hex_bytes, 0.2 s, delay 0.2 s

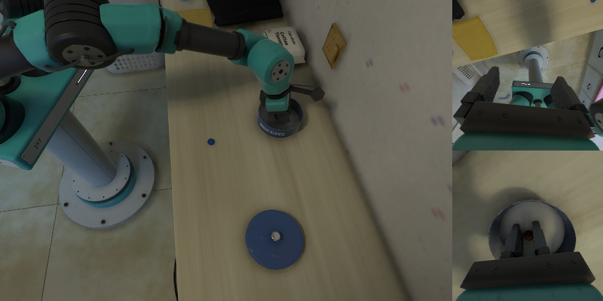R 171 601 454, 33 94 -6, -19 0 -98, 20. L -145 321 630, 0 100 0, -29 0 -96, 94. Camera 625, 1 87 49, 100 -1 0

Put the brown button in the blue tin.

8008008008008008009A3800800800800800800000
